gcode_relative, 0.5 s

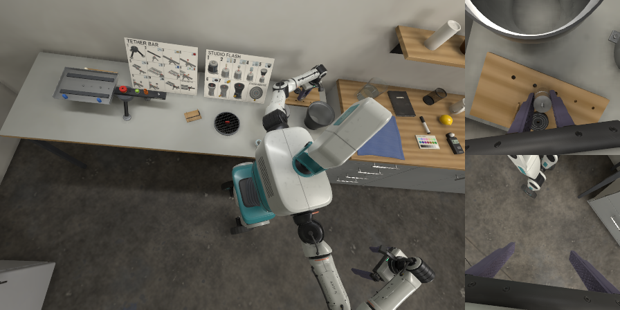R 328 -430 255, 0 0 -100, 90 43 0, 128. L 485 580 41, 0 0 -100, -97 -25 0, 35. Base. Camera -345 -155 1218, 19 31 -93, 97 -22 12

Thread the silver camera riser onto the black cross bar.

T2 G91 G1 X-28.3 Y-2.3 Z63.3 A0.1 B-0.1 C7.6 S24.8
